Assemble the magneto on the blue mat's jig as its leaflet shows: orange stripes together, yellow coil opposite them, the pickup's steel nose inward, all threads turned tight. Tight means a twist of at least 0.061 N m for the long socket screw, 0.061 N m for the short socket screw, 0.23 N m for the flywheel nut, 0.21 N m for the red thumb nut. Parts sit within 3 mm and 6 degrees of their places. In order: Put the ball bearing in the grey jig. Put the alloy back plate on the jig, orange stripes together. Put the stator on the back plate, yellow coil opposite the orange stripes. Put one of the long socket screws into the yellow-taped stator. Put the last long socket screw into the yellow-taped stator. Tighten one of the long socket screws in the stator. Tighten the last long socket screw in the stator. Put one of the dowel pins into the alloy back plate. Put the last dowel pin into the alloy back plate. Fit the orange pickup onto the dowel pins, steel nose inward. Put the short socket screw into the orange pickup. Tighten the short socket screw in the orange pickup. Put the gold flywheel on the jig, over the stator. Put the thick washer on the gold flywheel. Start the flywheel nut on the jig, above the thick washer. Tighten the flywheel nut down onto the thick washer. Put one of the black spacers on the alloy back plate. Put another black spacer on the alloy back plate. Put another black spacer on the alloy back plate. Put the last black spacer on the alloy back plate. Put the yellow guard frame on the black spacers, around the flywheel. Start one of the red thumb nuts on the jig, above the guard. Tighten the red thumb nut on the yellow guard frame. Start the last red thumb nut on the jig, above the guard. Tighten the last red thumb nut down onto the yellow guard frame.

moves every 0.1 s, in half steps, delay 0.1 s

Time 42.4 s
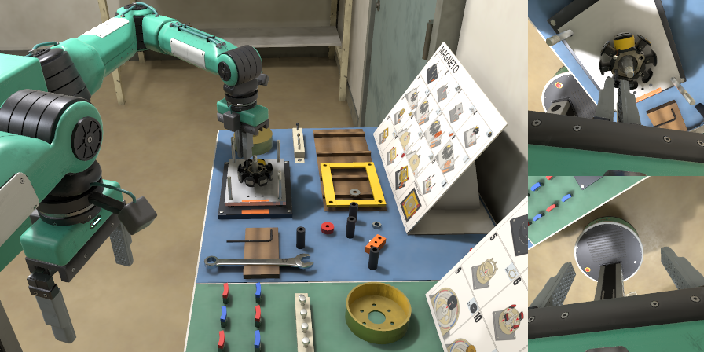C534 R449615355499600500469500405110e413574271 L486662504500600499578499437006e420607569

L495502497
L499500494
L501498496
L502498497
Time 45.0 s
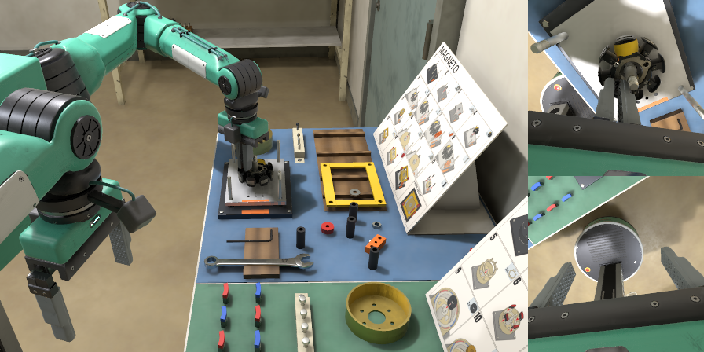C534 R449615356499600500469500405110e413574271 L485669504500600500578500437006e420606569

L496500502500600500500
L495498504500616500500
L498500503500616500500e496500502
L498498503502616501500
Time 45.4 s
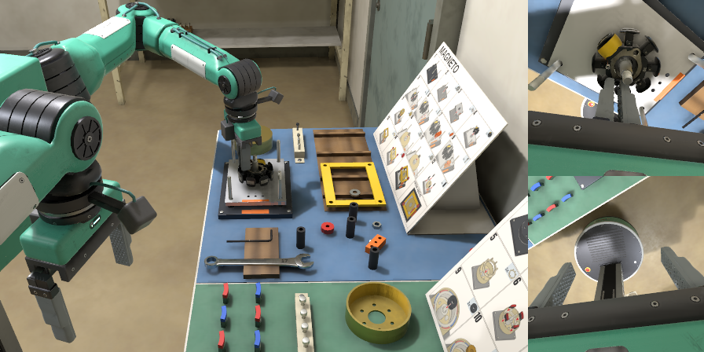C534 R449615355499600500469500405110e413574271 L485669505500600500519500402006e419607569

L499498504502618501500
L501500503500618500500e504498498
L501500503501608498500
L500498500501566498500
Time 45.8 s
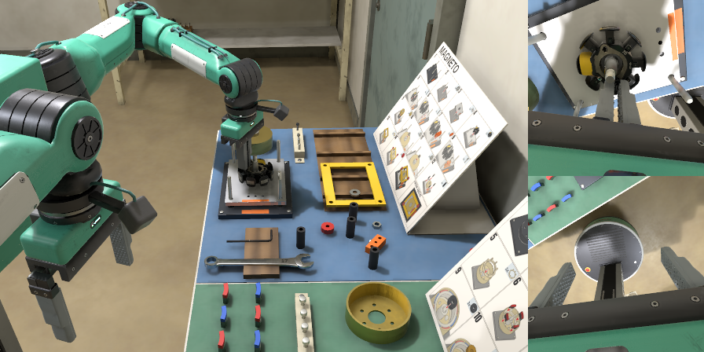C534 R449615355499600500469500405110e413574271 L485669505499600500444500417006e419607569

L498498499500524500500
hold
hold
L498498499500498500510
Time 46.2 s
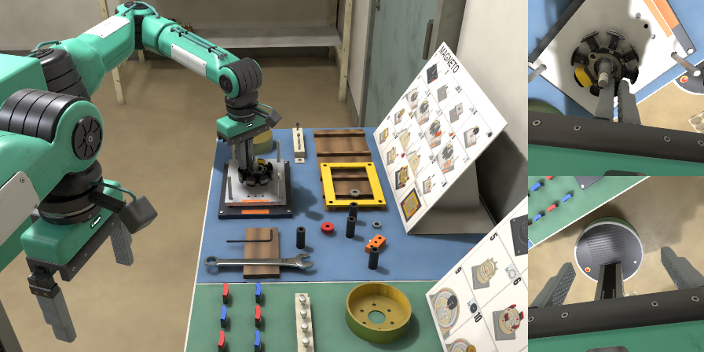C534 R449615355499600500469500405110e413574271 L485669506500600500422500438006e419607570

L498498499500500500506
L498500499500500500500
hold
L497496498
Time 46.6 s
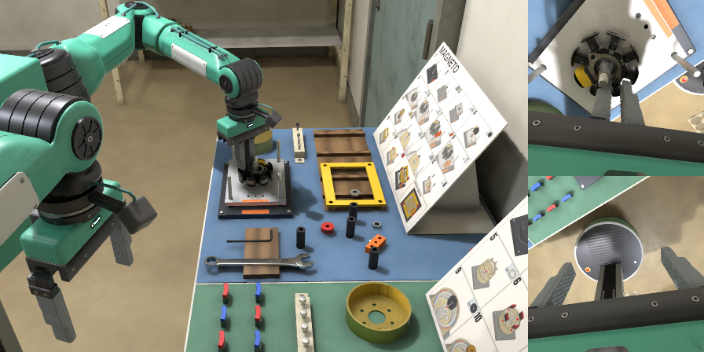C534 R449615355499600500469500405110e413574271 L485670506500600500422500438012e419606569

L496484499
L497468501
L500452500e500508500
L501444506500498500500
